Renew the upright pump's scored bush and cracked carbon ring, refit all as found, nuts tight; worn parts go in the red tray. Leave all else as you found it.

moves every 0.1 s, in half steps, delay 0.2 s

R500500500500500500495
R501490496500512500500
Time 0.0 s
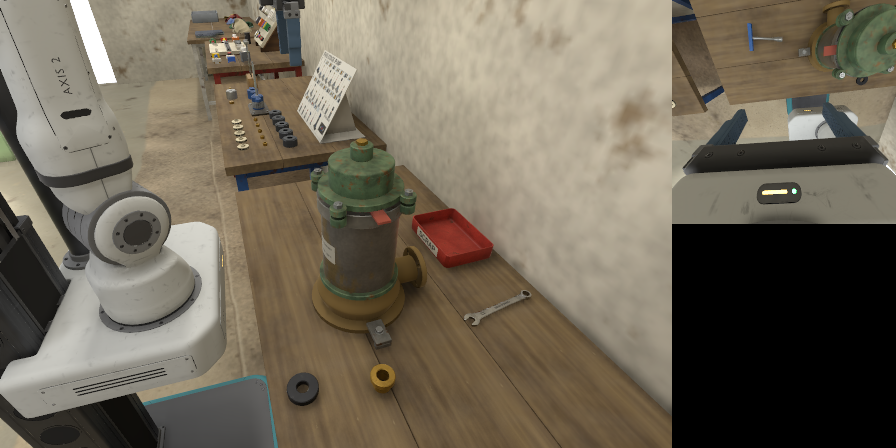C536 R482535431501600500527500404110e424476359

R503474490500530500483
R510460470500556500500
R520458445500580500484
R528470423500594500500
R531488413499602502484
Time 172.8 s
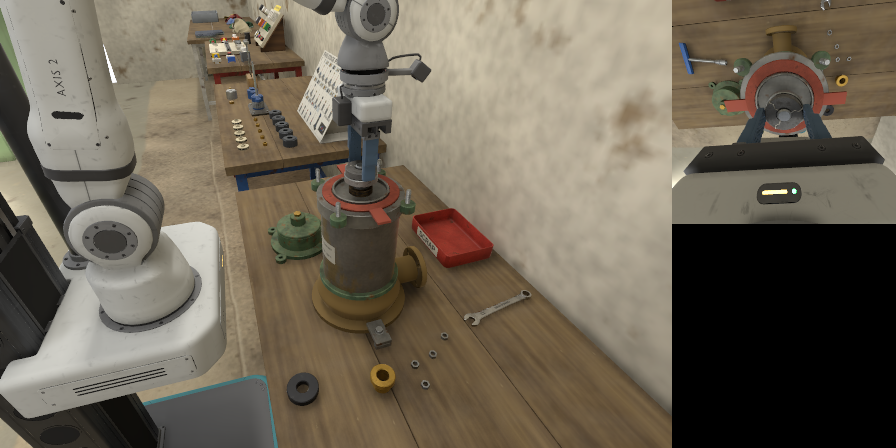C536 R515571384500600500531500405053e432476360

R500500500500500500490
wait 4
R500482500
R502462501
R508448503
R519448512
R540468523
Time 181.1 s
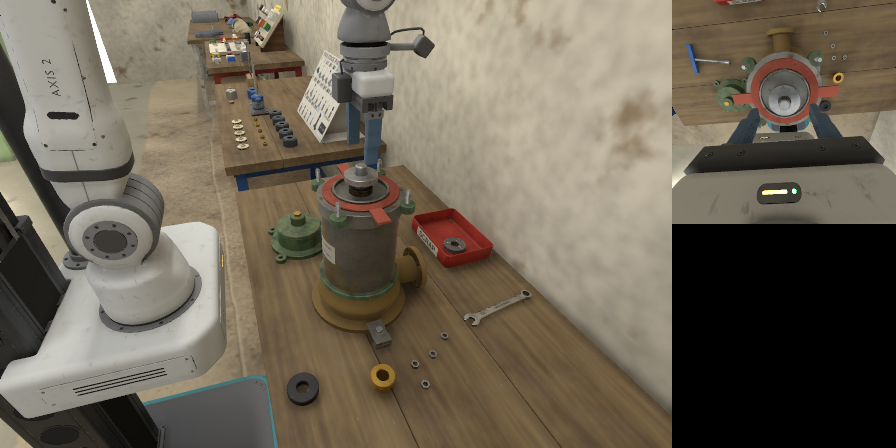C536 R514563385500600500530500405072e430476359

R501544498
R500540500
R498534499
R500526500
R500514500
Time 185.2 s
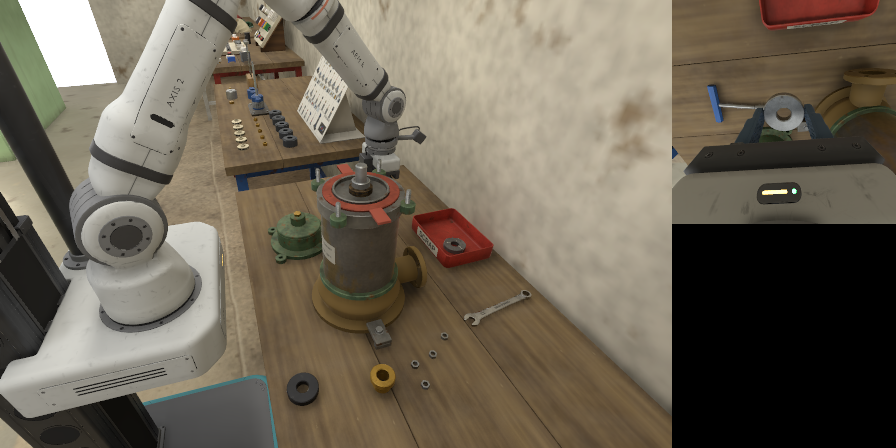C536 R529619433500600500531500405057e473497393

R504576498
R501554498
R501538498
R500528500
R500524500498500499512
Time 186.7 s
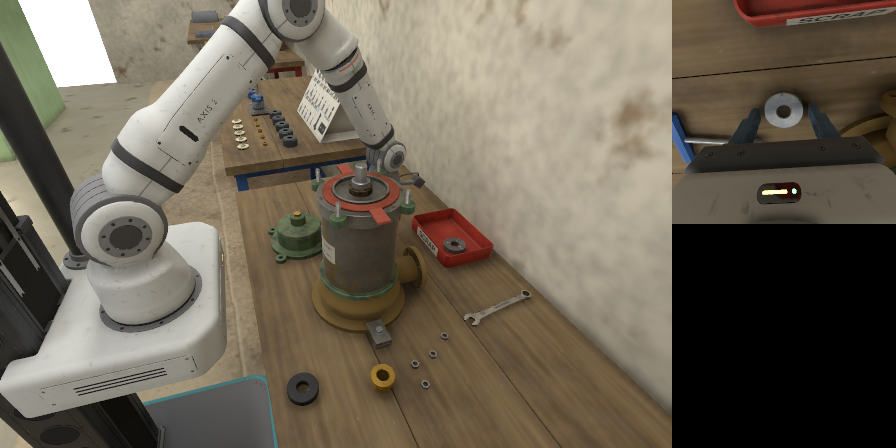C536 R531642433500600500531500405069e485510400

R512396484500500500495
R513394477
R512394471
R510398464
R506400459500500500496
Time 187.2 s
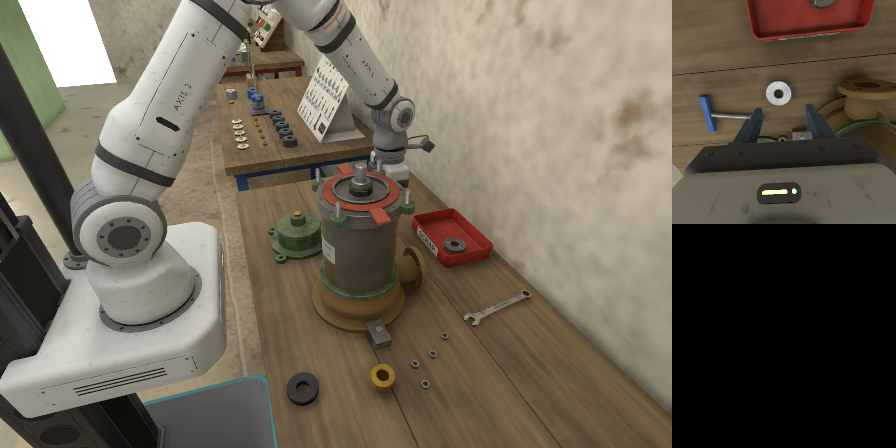C536 R533617430500600500531500405061e475497391

R501402456
R498402450500500500497
R491406446
R485410441
R477416437
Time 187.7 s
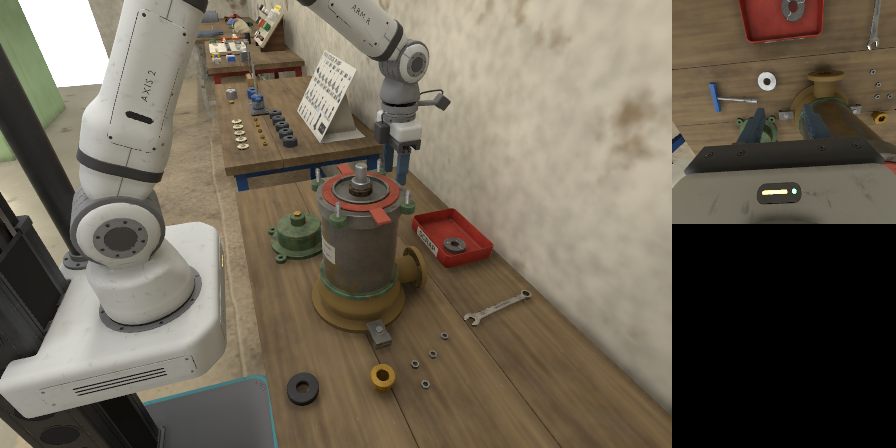C536 R534591419501600500530500405054e463487379

R471420435499500502495
R462426431
R456432429
R450440427
R446454429500500500497
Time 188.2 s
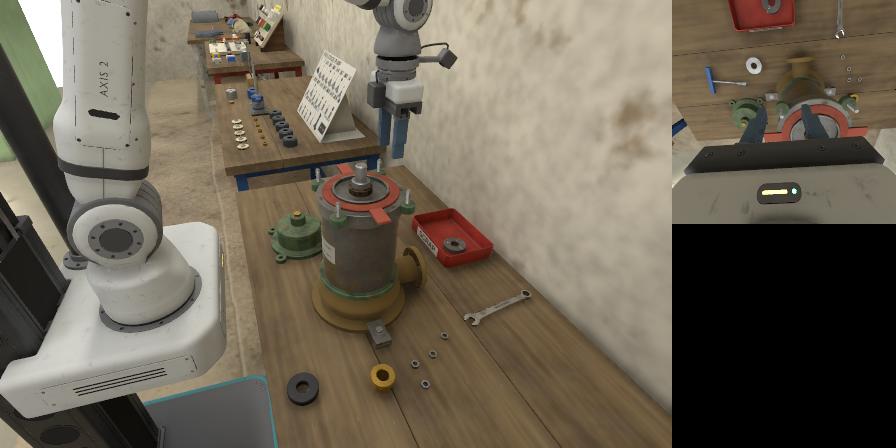C536 R528569402500600500530500405049e447480367

R451476442
R462498458
R479516479
R493524492
R500518500
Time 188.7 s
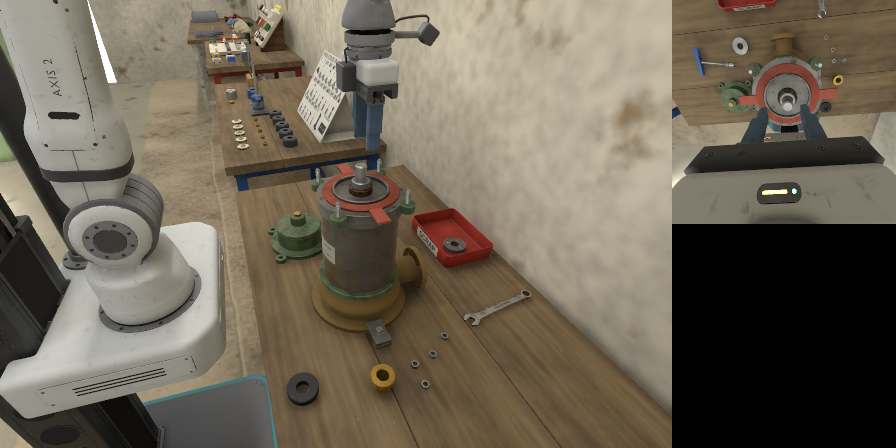C536 R515559385501600501530500405046e430476359

hold
hold
hold
hold
R500520497
R500542497
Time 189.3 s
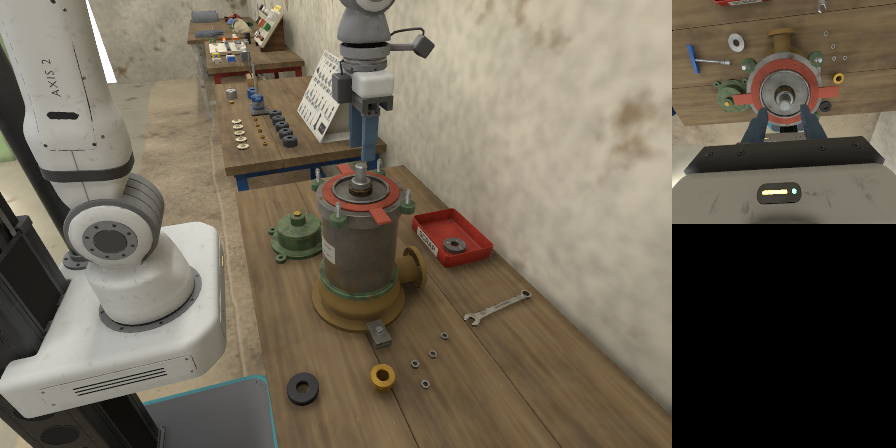C536 R515563385500600500530500405046e430476359

R500554497
R500552500
R498544499
R498532499
R500516500
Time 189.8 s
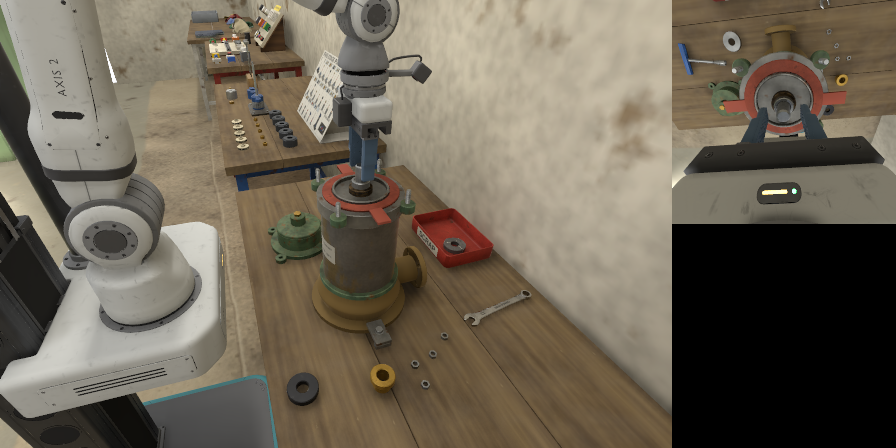C536 R515573384500600500530500405046e433477360

hold
hold
R500500500500500500460
R500500500500500500460
R500500500500500500460
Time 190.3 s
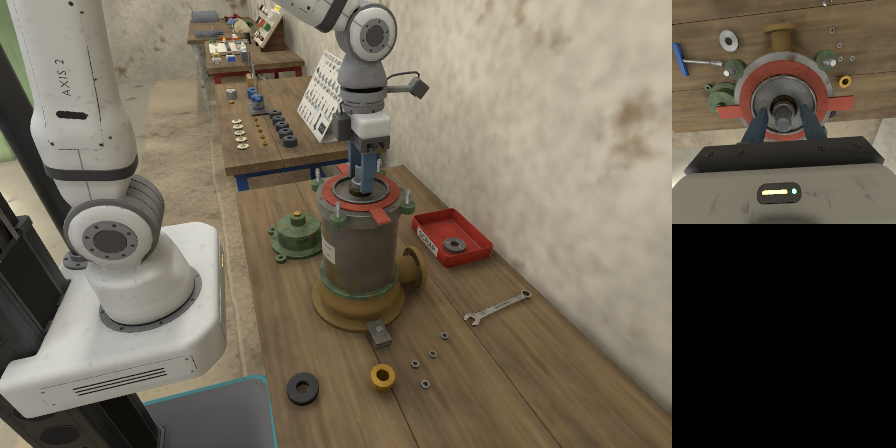C536 R515577384500600500530500405046e435477361

R500500500500500500463
hold
hold
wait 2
R500480500
R500460500
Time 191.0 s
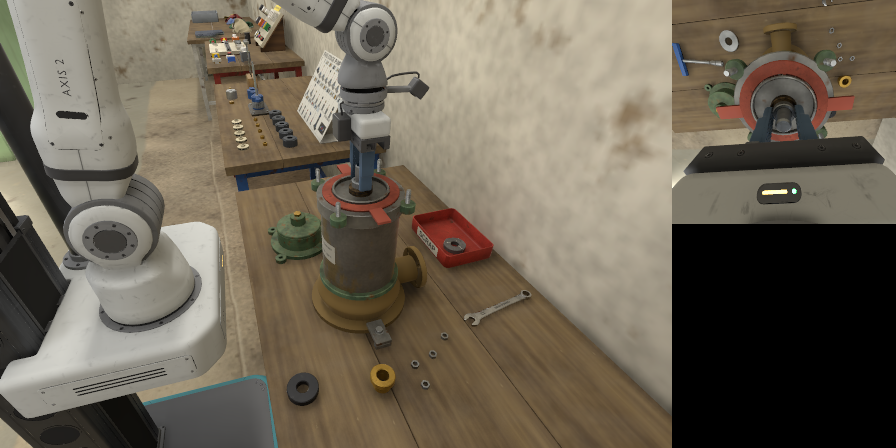C536 R515577384500600500530500405031e435477361

R500444500
R504442501
R520450507
R540462513
R569488518
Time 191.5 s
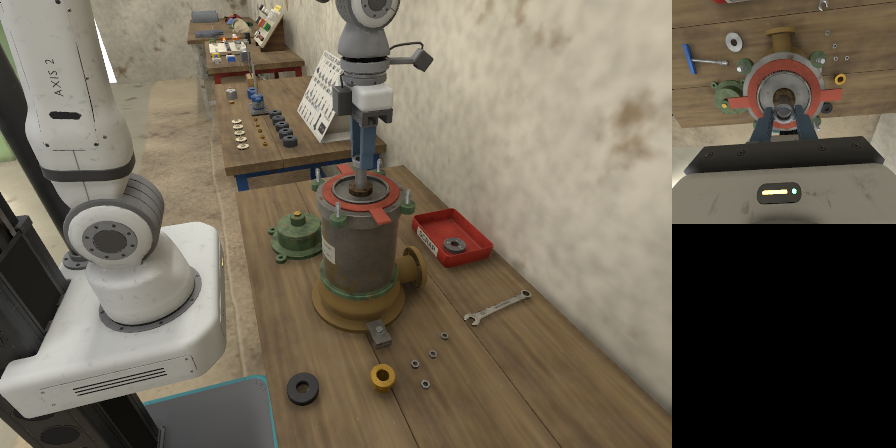C536 R515566384500600500530500405031e431476360

R591512522
R601536519
R599550515
R591562509
R585572505
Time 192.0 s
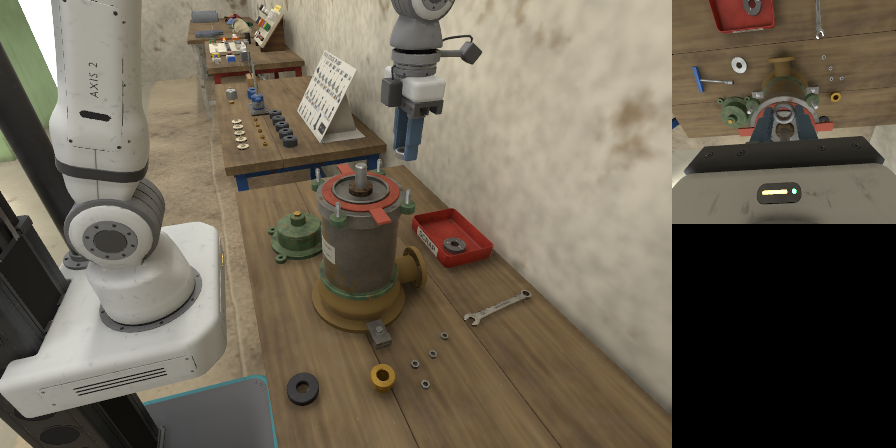C536 R536567389499600500530500405031e448480364

R578582500
R571588496
R562594495
R553598493
R544602491
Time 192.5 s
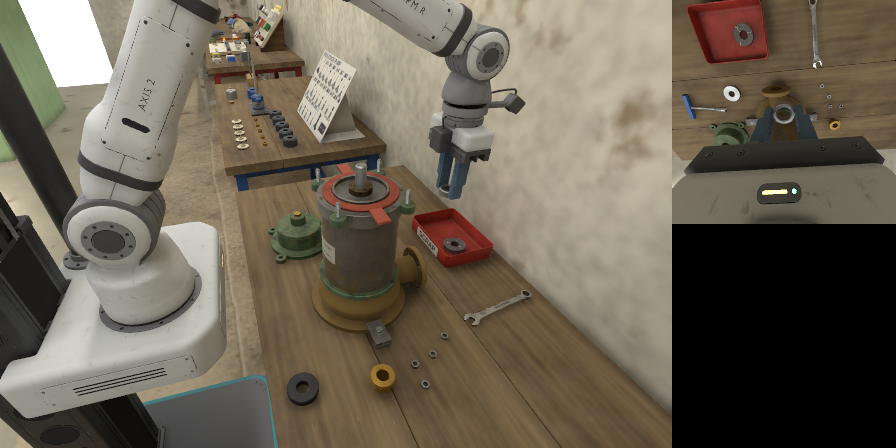C536 R556588390499600500530500405031e472490369

R537604491
R532606492
R525608494
R518610493
R512606494
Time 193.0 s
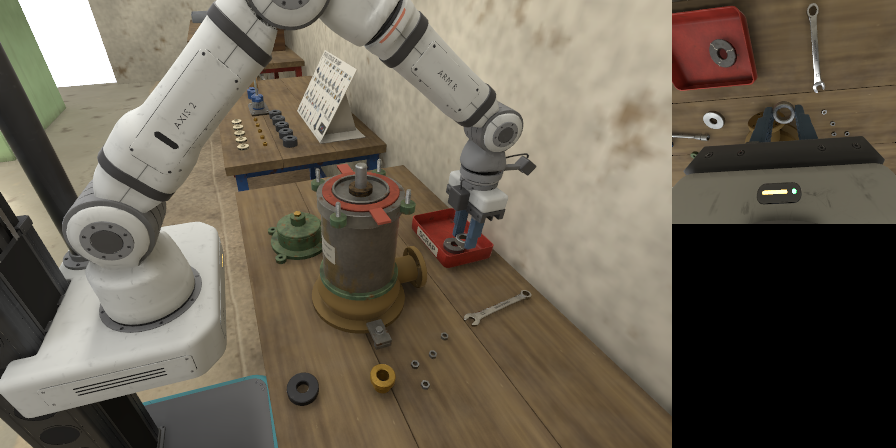C536 R567615388500600500530500405031e490504371

R508594496
R504578498
R501558498
R498542499
R498530499
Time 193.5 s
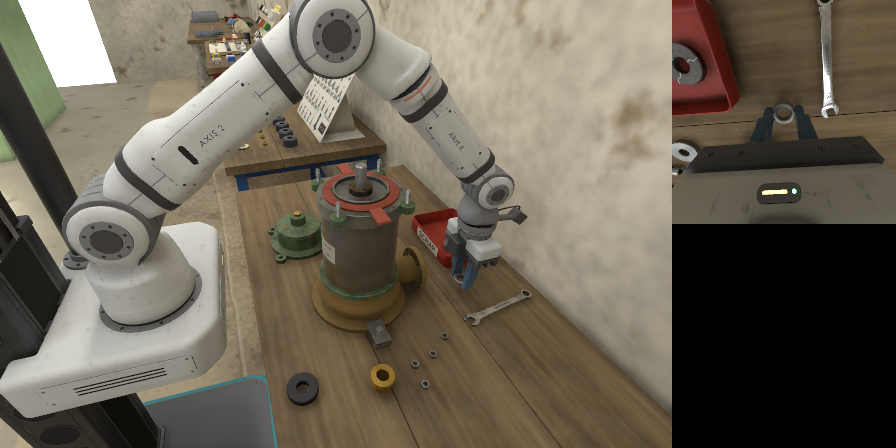C536 R570640387500600500531500405031e502518373

R500524500498500499512
R500514500
R499504502500500500500
R500502500
hold
